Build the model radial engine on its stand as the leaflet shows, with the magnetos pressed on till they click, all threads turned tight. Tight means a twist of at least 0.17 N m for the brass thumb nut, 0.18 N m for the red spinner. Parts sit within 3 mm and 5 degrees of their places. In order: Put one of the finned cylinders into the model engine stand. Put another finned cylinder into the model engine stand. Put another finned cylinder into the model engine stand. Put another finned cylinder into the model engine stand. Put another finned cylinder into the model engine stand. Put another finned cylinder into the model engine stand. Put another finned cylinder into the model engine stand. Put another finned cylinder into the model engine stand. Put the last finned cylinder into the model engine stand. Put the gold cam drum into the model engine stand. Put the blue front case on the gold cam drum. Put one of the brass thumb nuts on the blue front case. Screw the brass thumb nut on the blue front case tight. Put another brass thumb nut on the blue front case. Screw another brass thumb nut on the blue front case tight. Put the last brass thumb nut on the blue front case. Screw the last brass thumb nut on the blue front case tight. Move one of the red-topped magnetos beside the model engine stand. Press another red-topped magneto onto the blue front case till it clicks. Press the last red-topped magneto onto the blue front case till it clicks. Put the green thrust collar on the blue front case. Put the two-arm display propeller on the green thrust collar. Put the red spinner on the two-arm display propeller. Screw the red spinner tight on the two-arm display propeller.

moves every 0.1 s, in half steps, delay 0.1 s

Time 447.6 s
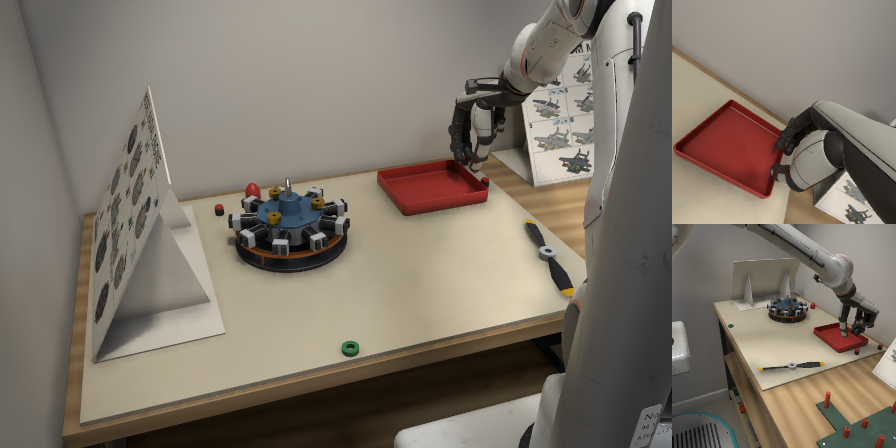C531 R568633540494600501473497596027t522542677i533590678m509590678r486557594l470555585e575526415

R556500507500526506500
R546500506500520504500
R532500503500514502500
R518500501500508500500
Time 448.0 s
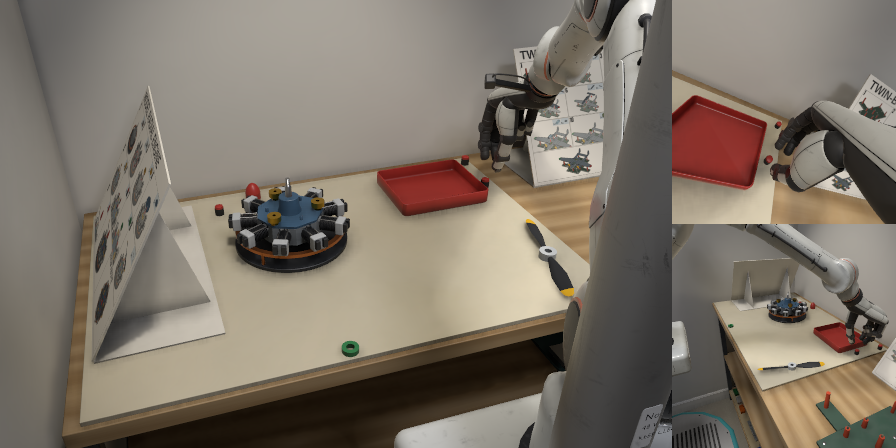C531 R580633542489599502492497600027t522542677i533590678m509590678r486557594l470555585e579526415

R508500500
hold
hold
hold
hold
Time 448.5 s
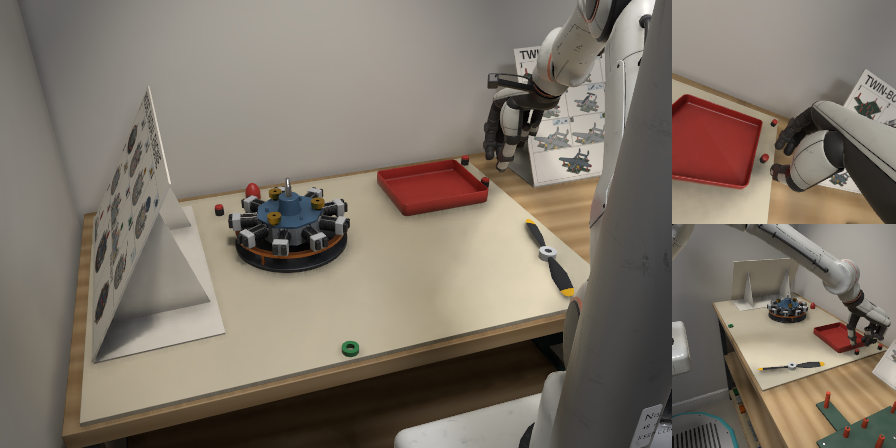C531 R581633542489599502494497600027t522542677i533590678m509590678r486557594l470555585e580527415

hold
R496498496
hold
hold
hold
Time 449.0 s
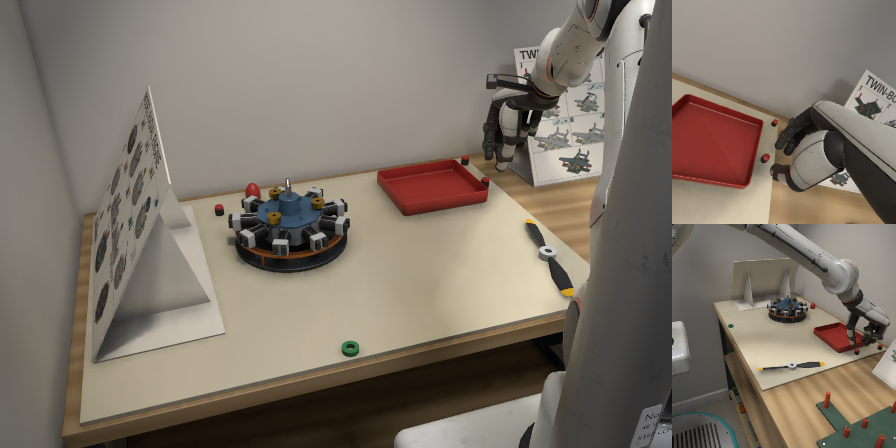C531 R581633542490599502494497600027t522542677i533590678m509590678r486557594l470555585e580527415

R488506503
R476518509
R474530509
R482536505
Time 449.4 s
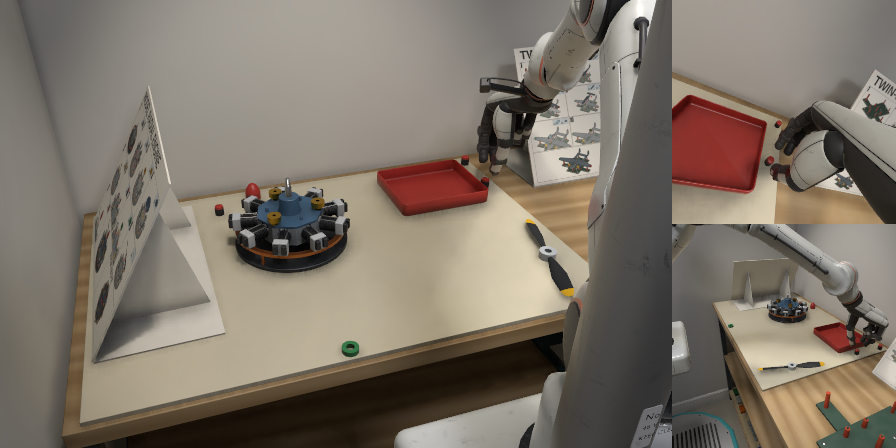C531 R577637543490599502494497600027t522542677i533590678m509590678r486557594l470555585e579528416

R492534502
R498530498
R500522498
R500516498
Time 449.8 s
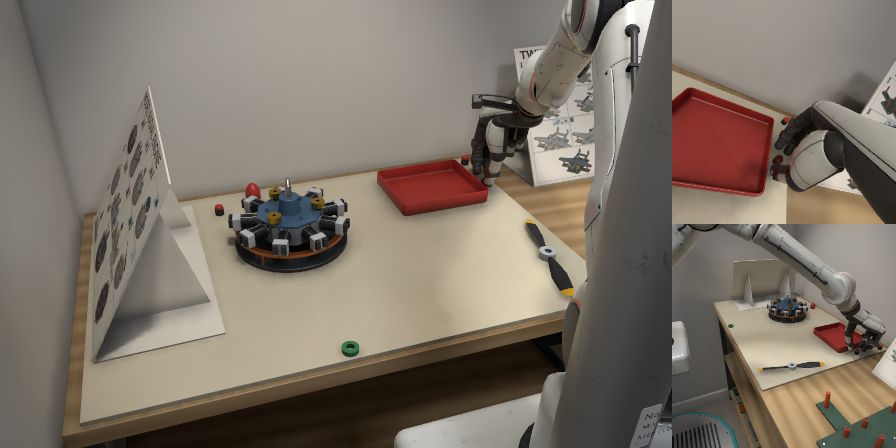C531 R576644544490599502494497600027t522542677i533590678m509590678r486557594l470555585e578531419

R498508498
hold
hold
hold
R500474498
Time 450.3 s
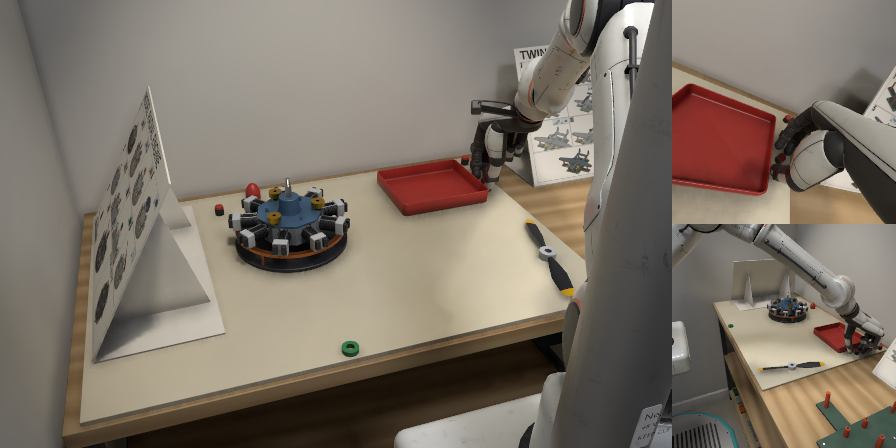C531 R576646544490599502494497600027t522542677i533590678m509590678r486557594l470555585e578532420

R502452498
R512444495
R521454487
R523466487
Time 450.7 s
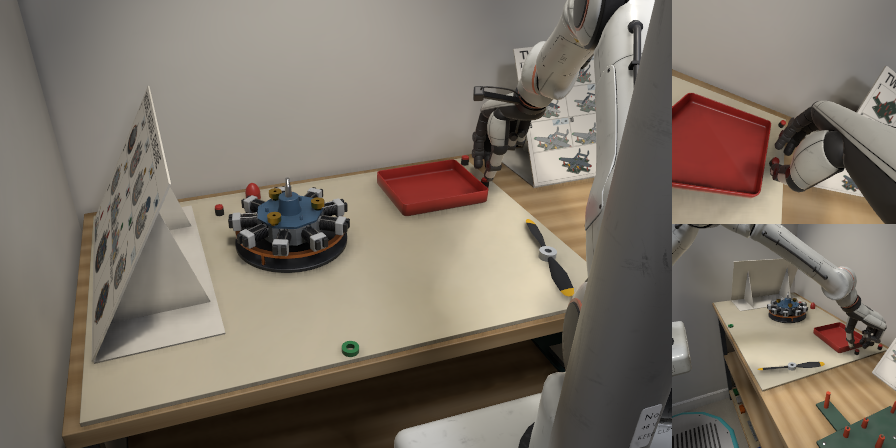C531 R577638544490599502494497600027t522542677i533590678m509590678r486557594l470555585e578529417

R521480489
R512492495
hold
hold
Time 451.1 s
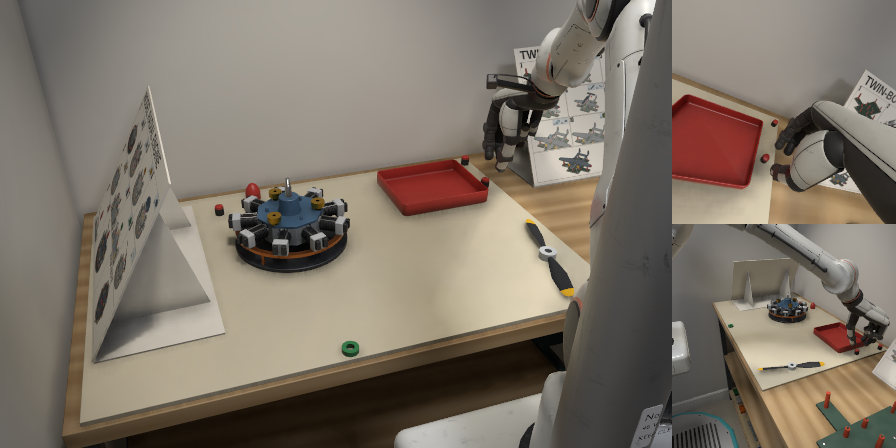C531 R581633542489599502494497600027t522542677i533590678m509590678r486557594l470555585e580526415

R488508503
R476518507
R474530507
R482534505
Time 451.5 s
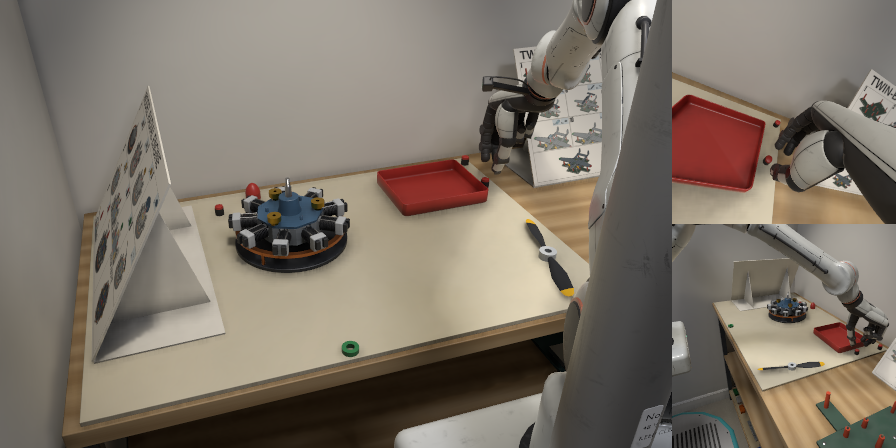C531 R578636543489599502494497600027t522542677i533590678m509590678r486557594l470555585e579528416

R492536502
R498532498
R500522498
R500516498
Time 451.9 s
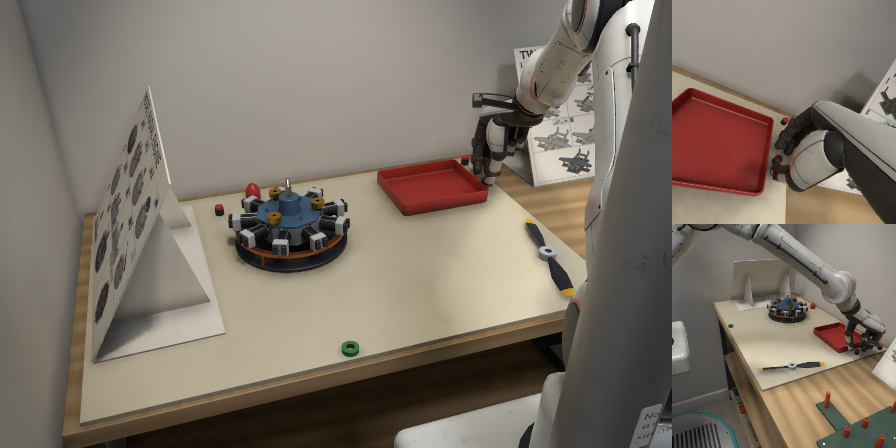C531 R576643544490599502494497600027t522542677i533590678m509590678r486557594l470555585e578531419

hold
R500500498
hold
hold
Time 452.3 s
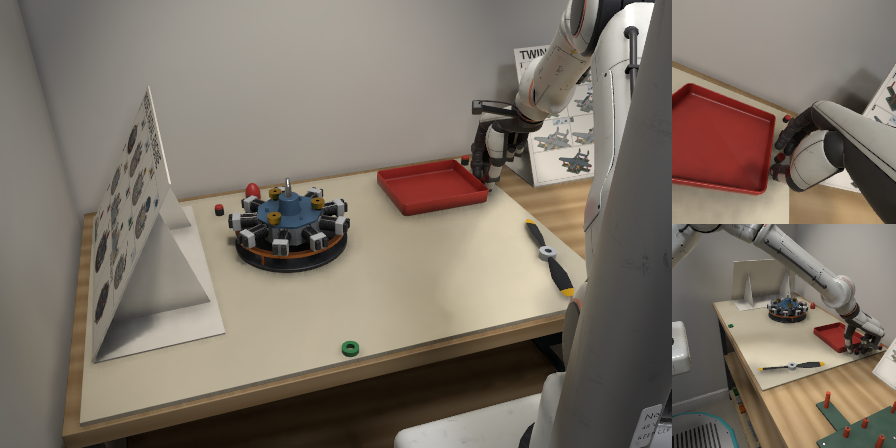C531 R576646544490599502494497600027t522542677i533590678m509590678r486557594l470555585e578532420

Rt500504500i500498500m500498500
Rt500506500i500495500m500495500
Rt500506500
Rt500505500i500495500m500495500
Rt500505500i500495500m500495500
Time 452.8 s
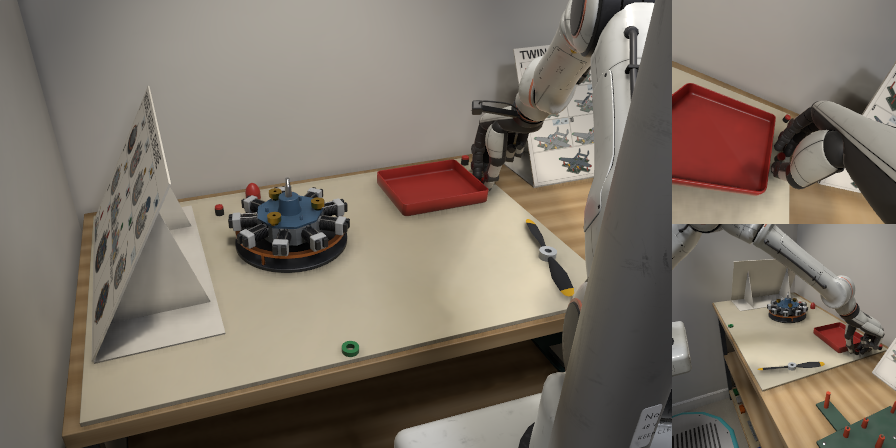C531 R576646544490599502494497600017t522548677i533586678m509586678r486557594l470555585e578532420

Rt500505500i500495500m500495500
Rt500501500i500495500m500499500
Ri500495500m500501500
Rt499503499i500499500m500499500
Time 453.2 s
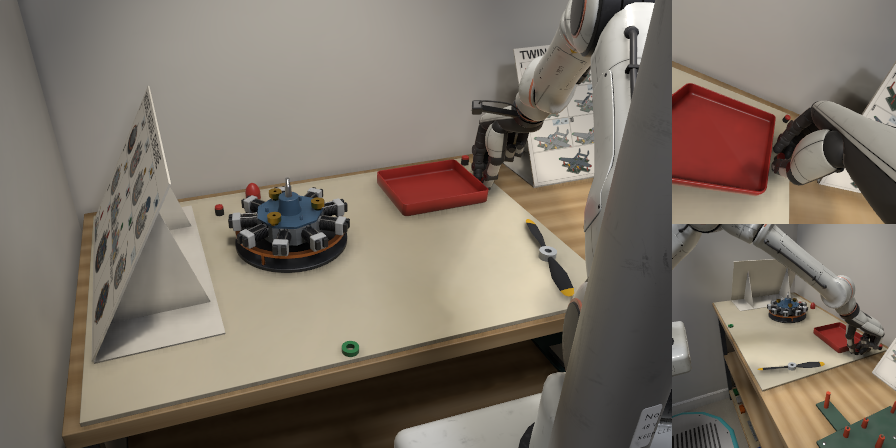C531 R576646544490599502494497600010t522551677i533581678m509583678r486557594l470555585e578532420

Rt500508498i500499499m500496499r500500499l500500499
Rt501512497i499497498m500494498r500500496l500500496
Rt501510497m500495498l501500496
R498494498t501510497r500500496l501501496
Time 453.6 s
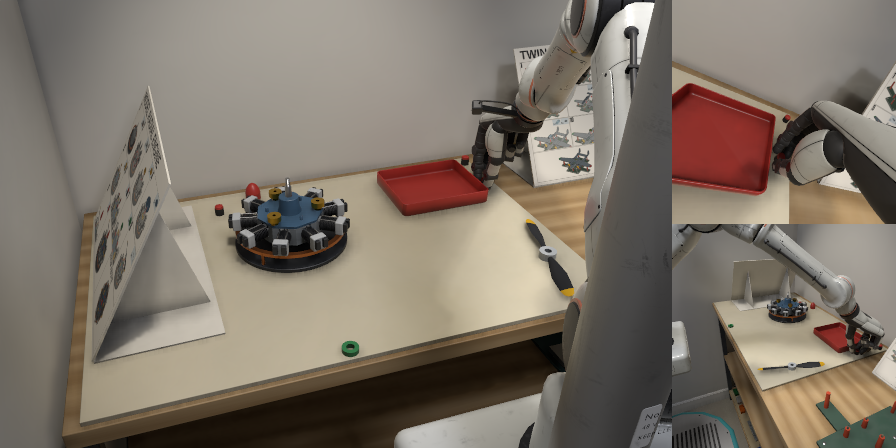C531 R576646544490599502494497600008t521552677i534580678m509583679r486557593l470555583e578532420

R498474498i499496499m499494498r500500496l501501496
R494452496m499494497r500500496
R475436487500492500500t501510497i499495498r500501496l500501497
R449436474500482500500t501511497r500501496l500501497
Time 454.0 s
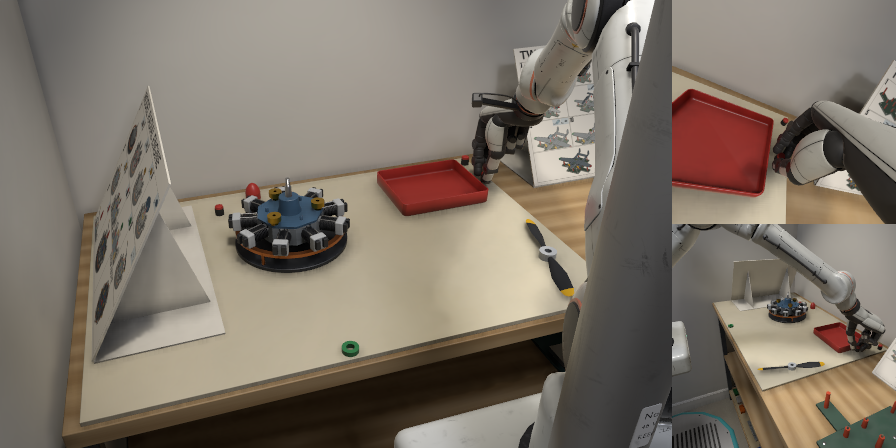C531 R576641544490599503494497600007t522553677i533580678m509582679r486557587l470556578e578530418

R422448462500474500500r500501496l500501497
R402466451498466500500t501513496i499495498m500494497r499501496l500501497
R388478447498462500500m500493497r499501497l500501497
R386482445500462502500r499502498l500501498
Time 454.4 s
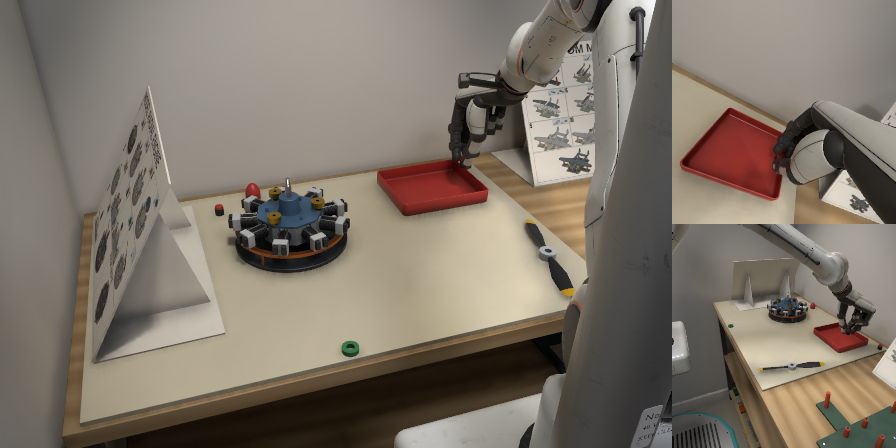C531 R560630536490599501475497597007t522553677i533580678m508582678r486558582l470558574e573523411

R386484445500462502500r500502498l500501499
R386482445498460502500
R386482447498460502500
R388484447498462502500
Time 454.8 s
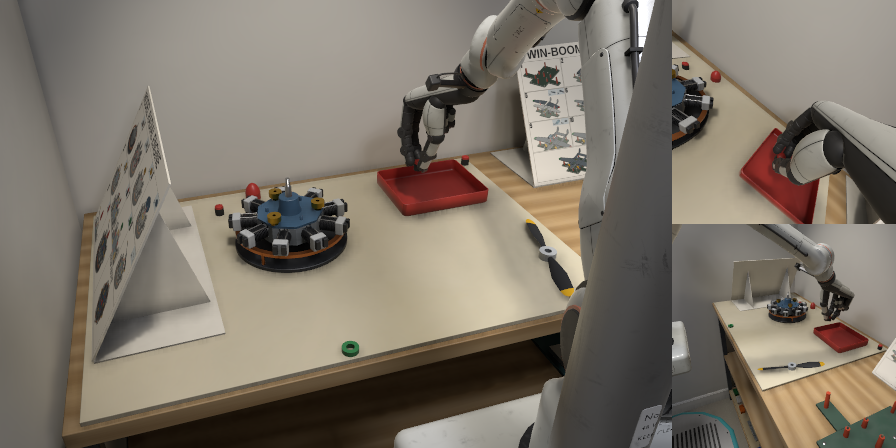C531 R535626524490600498449497586007t522553677i534580677m509582678r486560580l469559572e567518406

R386484445498462502500
R388484445498460502500
R390484447498462502500
R394486449498464504500
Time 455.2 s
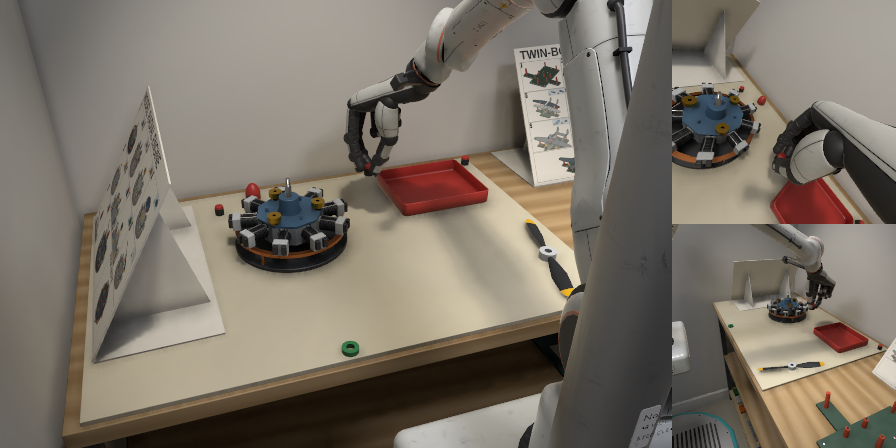C531 R510622512492600495426497567007t522553677i534580677m509582678r486560580l469559572e560517404

R402488453498466504500
R416492460498472502500
R431502467498478502500
R451514474500482502500
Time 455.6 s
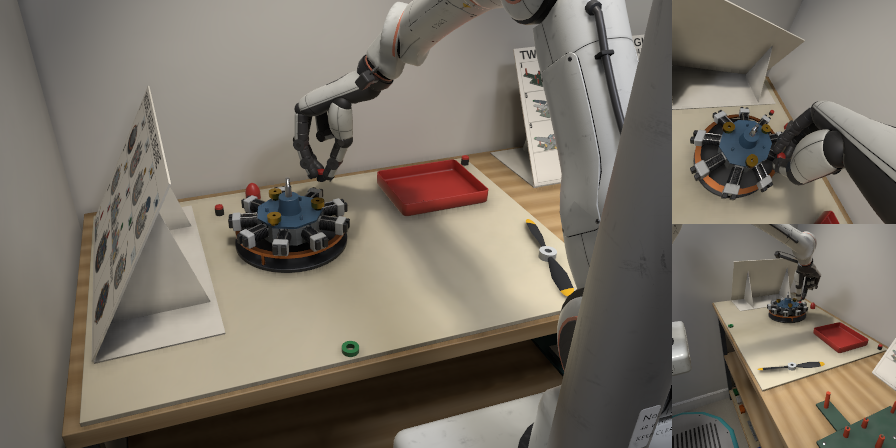C531 R489620502493599492412497547007t522553677i534580677m509582678r486560580l469559572e554519405

R473522485500490502500
R490524494500496502500
R500514498
hold
